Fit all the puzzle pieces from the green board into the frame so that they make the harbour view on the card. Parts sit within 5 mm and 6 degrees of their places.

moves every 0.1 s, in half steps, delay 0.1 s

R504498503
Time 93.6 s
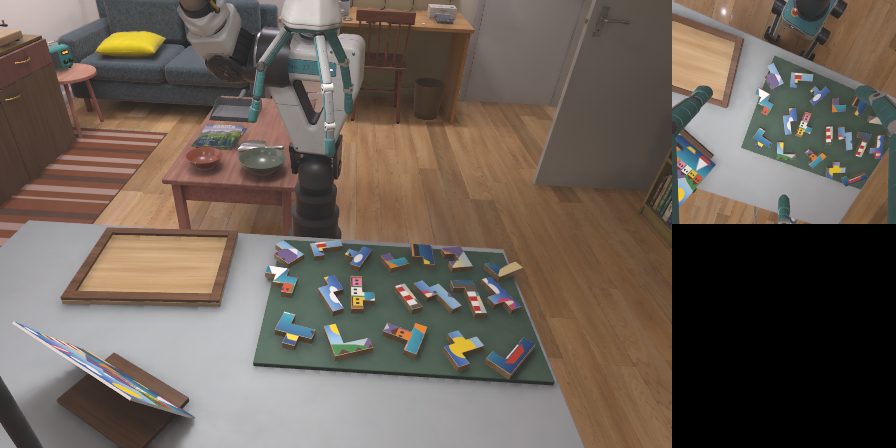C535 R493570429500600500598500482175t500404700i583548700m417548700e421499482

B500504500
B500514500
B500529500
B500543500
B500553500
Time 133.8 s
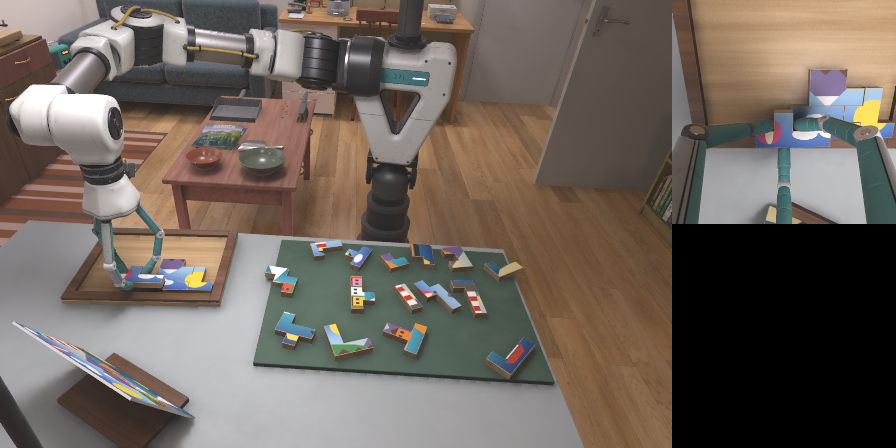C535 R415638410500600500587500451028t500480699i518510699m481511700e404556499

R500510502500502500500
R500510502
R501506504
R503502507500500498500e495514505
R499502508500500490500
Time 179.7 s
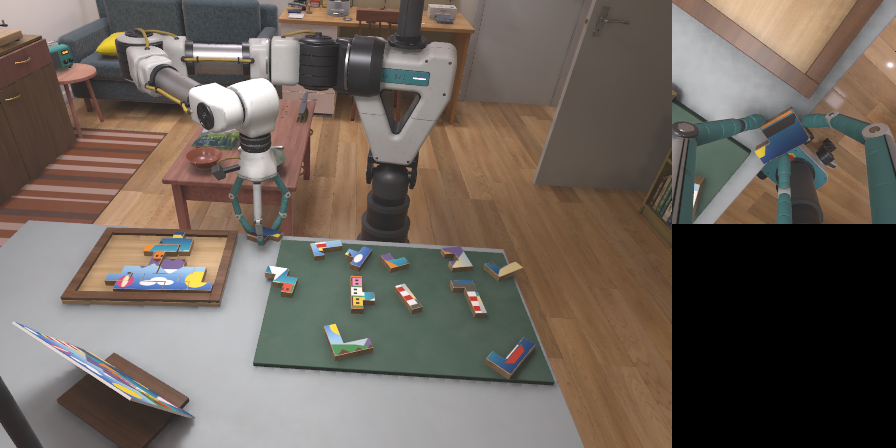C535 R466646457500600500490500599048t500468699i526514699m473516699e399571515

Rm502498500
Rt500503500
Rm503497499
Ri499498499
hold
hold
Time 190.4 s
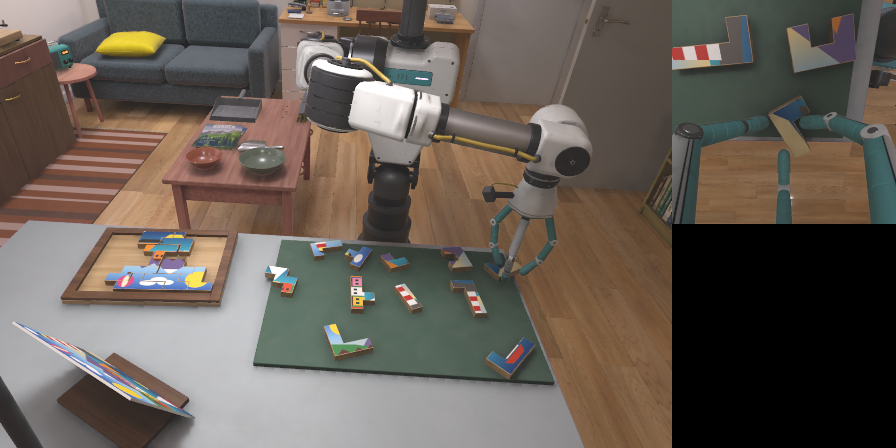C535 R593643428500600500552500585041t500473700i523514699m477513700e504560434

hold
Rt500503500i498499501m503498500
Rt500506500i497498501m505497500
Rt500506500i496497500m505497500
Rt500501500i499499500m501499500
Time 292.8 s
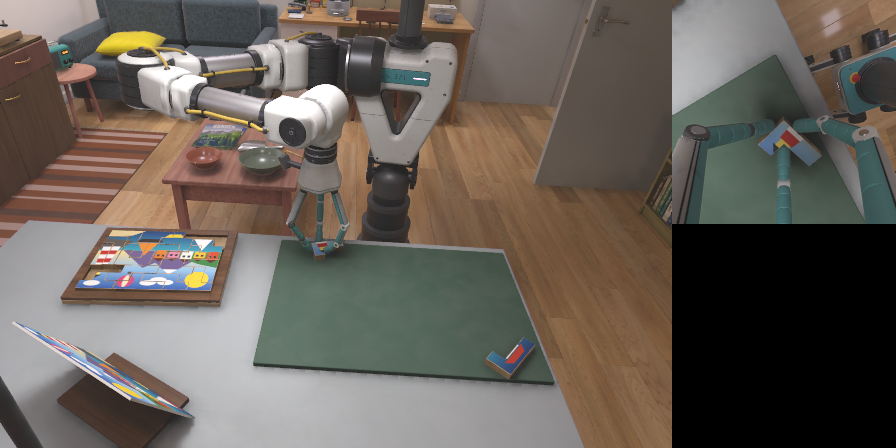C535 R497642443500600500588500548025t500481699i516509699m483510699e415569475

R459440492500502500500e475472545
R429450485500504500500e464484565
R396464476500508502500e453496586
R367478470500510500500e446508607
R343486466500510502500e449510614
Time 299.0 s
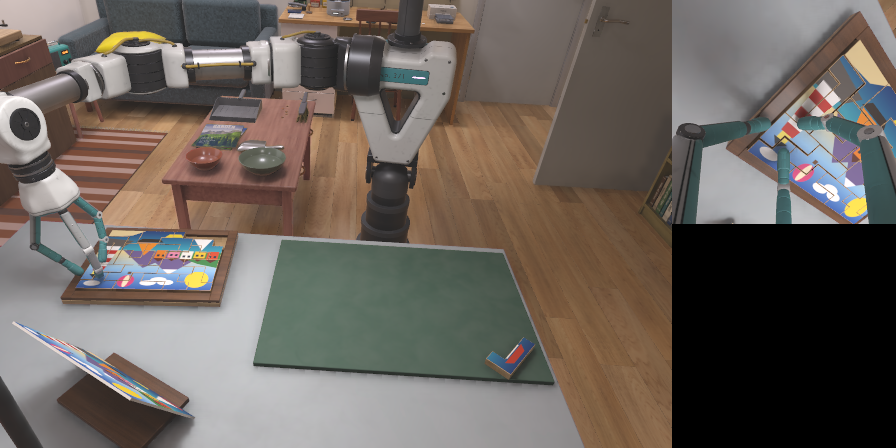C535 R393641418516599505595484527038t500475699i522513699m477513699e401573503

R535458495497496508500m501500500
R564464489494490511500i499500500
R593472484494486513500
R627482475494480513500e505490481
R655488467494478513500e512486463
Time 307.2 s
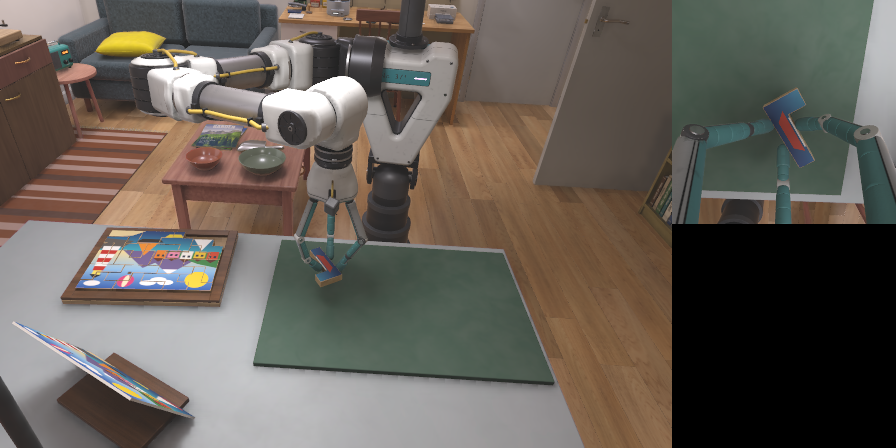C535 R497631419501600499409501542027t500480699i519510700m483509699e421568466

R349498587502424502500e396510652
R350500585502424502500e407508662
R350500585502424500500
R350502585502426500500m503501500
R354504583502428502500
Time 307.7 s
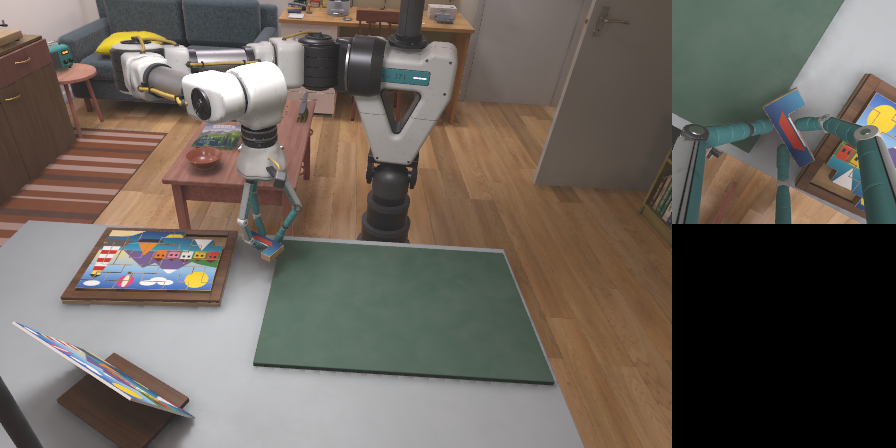C535 R466632436501600499400501491027t500480699i519510700m483509699e403570498

R363508579502432502500
R382512569502440502500
R403516556500450502500
R429524540500462502500
R453530527500474502500
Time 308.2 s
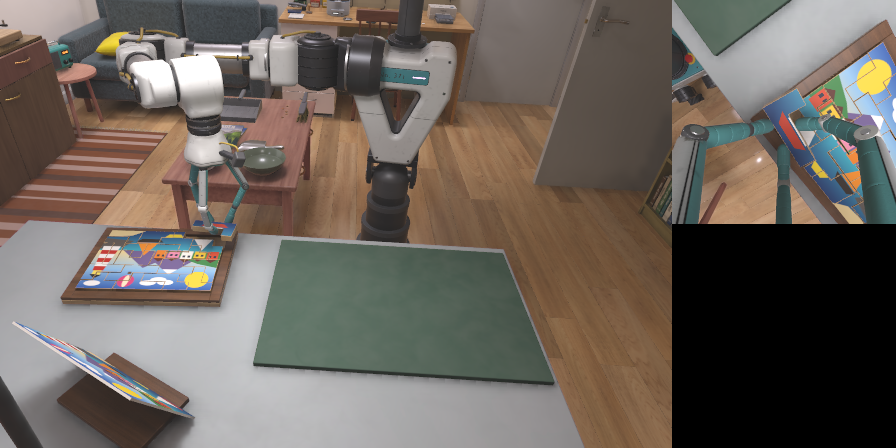C535 R442635448500600500411500454027t500480699i519510700m483509699e398573525

R475524517
hold
hold
R502500502
hold
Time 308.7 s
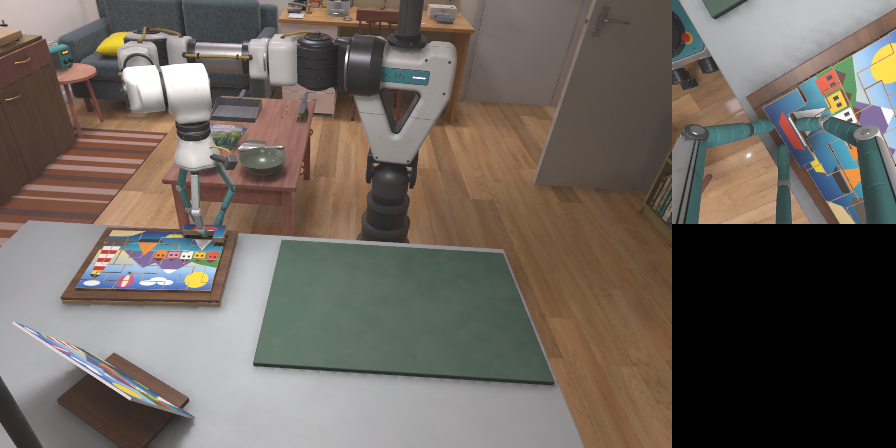C535 R439638450500600500414500448027t500480699i519510700m483509699e398574529

hold
hold
hold
R504496501
R506496499
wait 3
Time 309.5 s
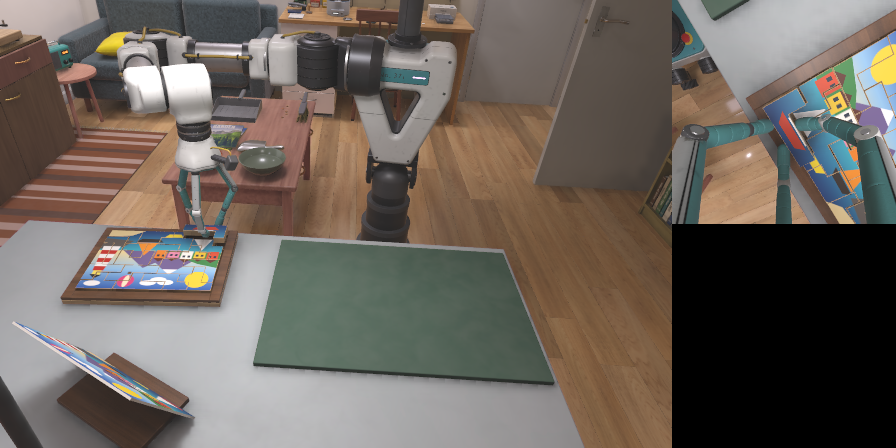C535 R439638450500600500414500449027t500480699i519510700m483509699e398574528

hold
R502502502
R502506502
R502510502
R502510502
R500508500
R498504498
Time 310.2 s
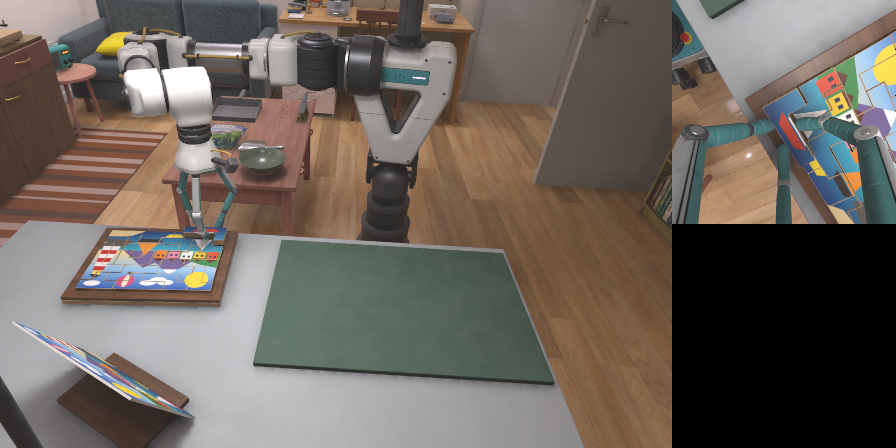C535 R439640450500600500414500449027t500480699i519510700m483509699e398574528

R500500500493500505500
R504500503488500510500
R507500505486500514500
R507500505488500512500t500501500i496499499
Rt500501500i499499500m501500500
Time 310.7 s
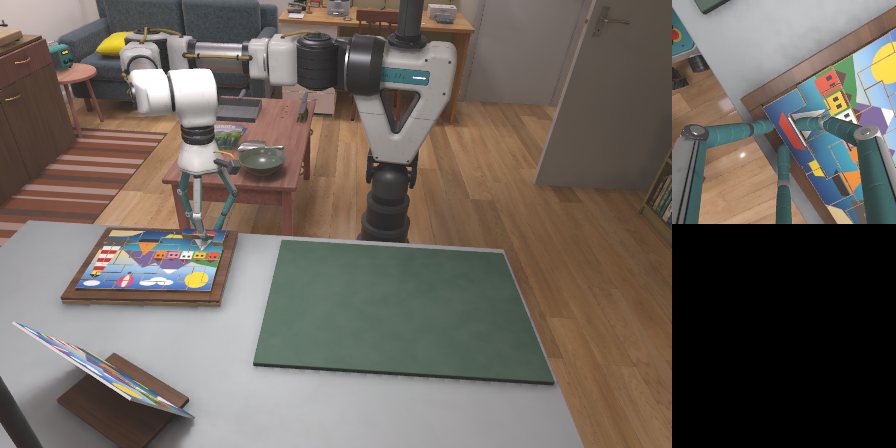C535 R439641450495600494414493449027t500480699i519510700m483509699e398574530

R504498503495500503500t500499500i501500500m499500500
Rt500498500m499501500
Rt500498500i502501500m498502500
Rt500497500i502501500m498502500
Rt500498500i502501500m498501500
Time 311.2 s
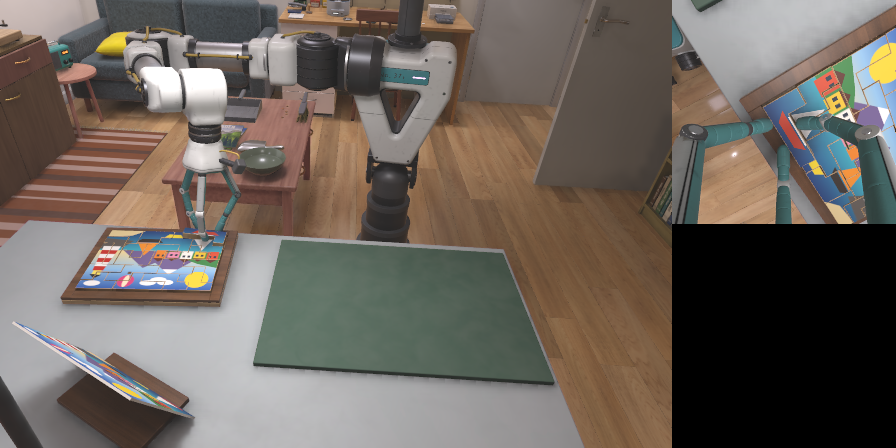C535 R439641450493599492415489449031t500478699i520511700m482510699e398574531

Rm498501500
Rt500499500
Rm499501500
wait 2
R502484502
R502468502t500497500i502502499m497502500
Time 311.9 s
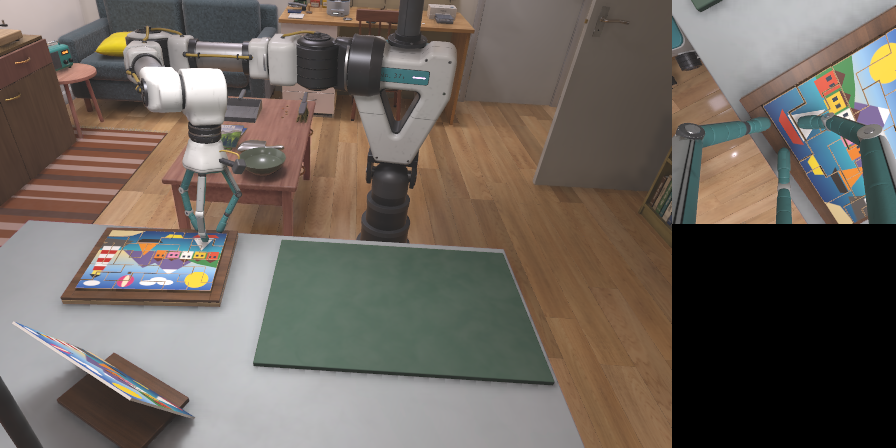C535 R439641450493599492415489449037t500475699i522512700m479512699e398574531

R495440503502500500500t500491500i507505499m492504500
R487416504502500498500t500487500i511507500m488507500
R473396504505500495500t500490500m491505500
R461390506507500493500
R452396509509500491500
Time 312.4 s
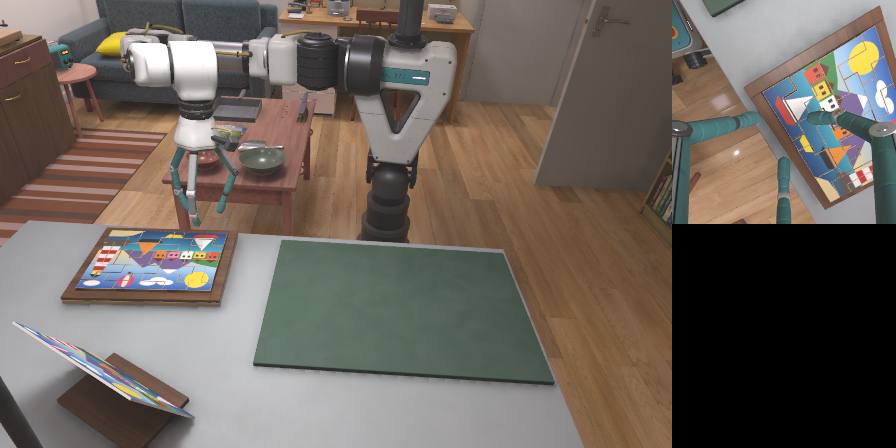C535 R435625451495600494414492449064t500461699i533519700m467519699e398572531

R450412511511500492500
R456436508509500493500
R467456507507500495500
R481476505505500497500
hold
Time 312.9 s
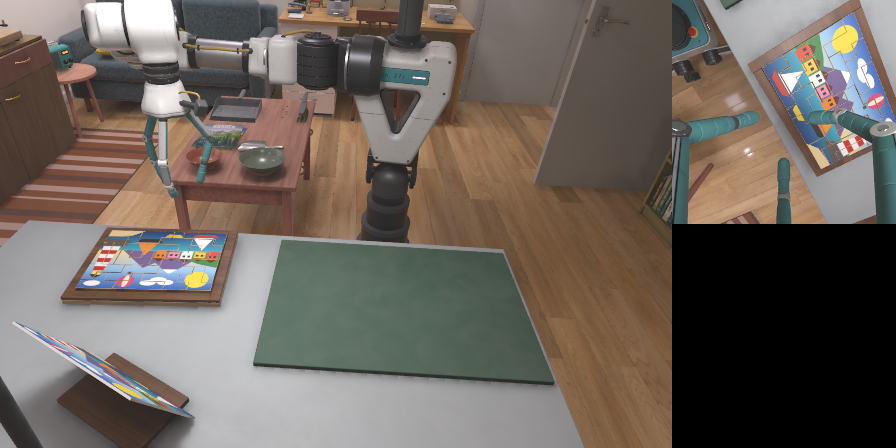C535 R427613452500600499414500449064t500461699i533519700m466519699e398571531

R500494502
hold
hold
hold
hold
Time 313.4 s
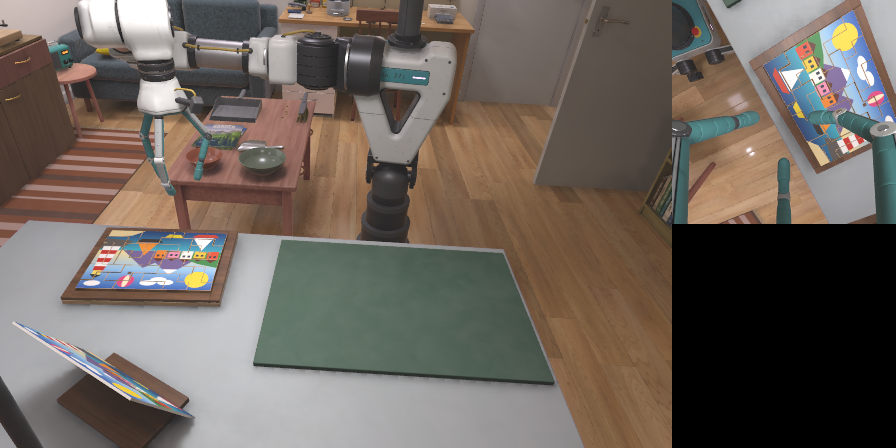C535 R427613452500600500414500449064t500461699i533519700m466519699e398571530

hold
hold
hold
hold
hold
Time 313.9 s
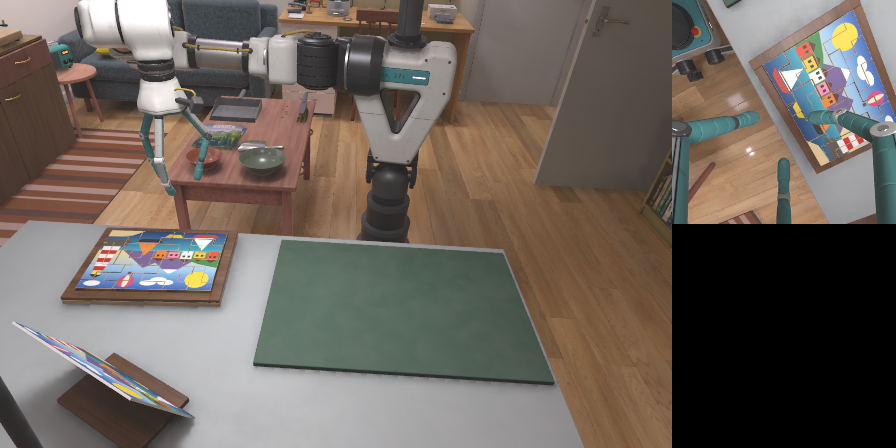C535 R427613452500600500414500449064t500461699i533519700m466519699e398571530

done
